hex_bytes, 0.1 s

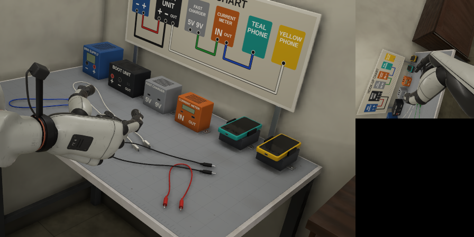R -86 385 819, 9 2 100, 93 35 -9, 58, tips 22 11 177, 22 120 178, 9 62 105, -14 57 94, -30 55 85. Base. Camera 674, 6 44 90, 99 -14 0

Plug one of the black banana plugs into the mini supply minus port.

7E07FB8708637E68C5AE68008227E68007CD7AC800800800800800800800800800800800800
